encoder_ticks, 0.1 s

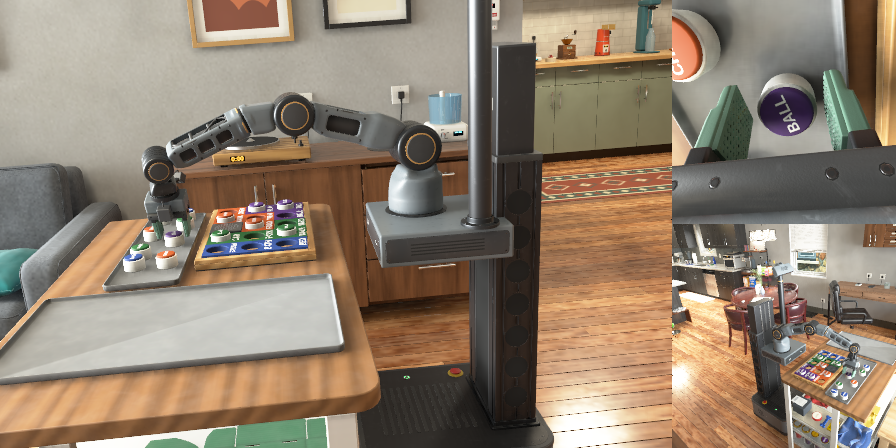R joints -7 64 47 -19 72 -75, 677 14 841, -1 -31 -95, -100 3 0, 58. Torso joints 440. Base. Camera 337 1562 1291, -4 -96 -29, -100 6 -7
1972,2777,2587,1834,2870,1193,58,440,0,0,2048

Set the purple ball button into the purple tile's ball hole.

1972,2778,2589,1834,2868,1193,38,440,0,0,2048
